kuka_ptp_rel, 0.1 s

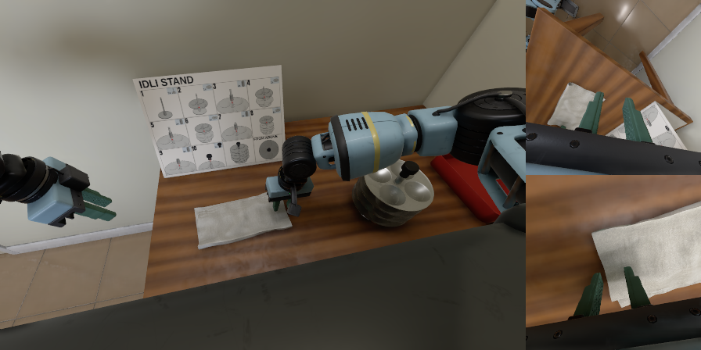R joints 103 34 -110 108 77 -65 76, 426 -127 26, 0 9 -100, -2 100 9, 32. L joints 107 69 -89 124 90 -73 -12, 418 271 173, 11 -24 -97, 91 41 1, 29. Torso joints 455. Base. Camera 157 -14 562, 58 -12 -80, -20 -98 0

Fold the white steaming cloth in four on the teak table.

R: PTP_REL {A1 -0.04, A2 -0.08, A3 0.01, A4 -0.09, A5 -0.03, A6 0.01, A7 0.01}
